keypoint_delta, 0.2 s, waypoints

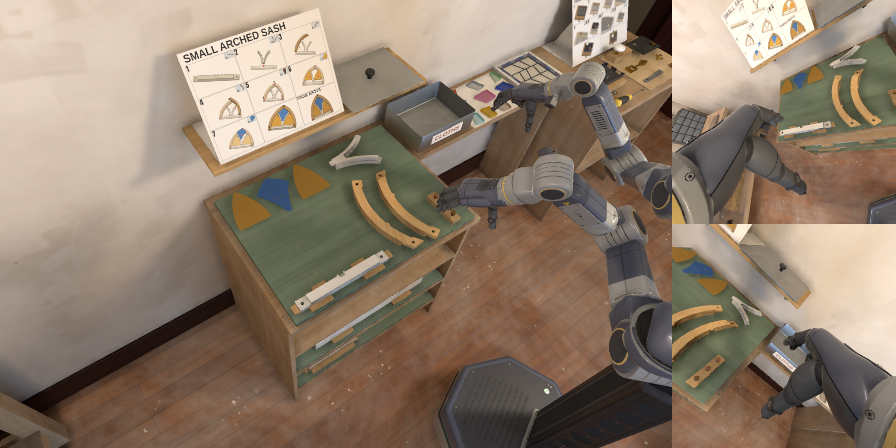R 558 916 1054, -8 100 3, -71 -8 70, 96, tips 15 -12 123, 23 106 124, 6 106 125, -10 40 66, -21 39 60. L 335 834 633, 0 100 0, 85 0 -53, 96, tips 15 12 123, 21 -106 124, 4 -106 125, -13 -107 122, -28 -104 102. Base. Camera 1314, 3 81 58, 100 -4 0

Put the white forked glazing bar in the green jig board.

R488544514493500496514499514t500500500i499500500m499500500r500500500l500500500 L500500500500499500500499500
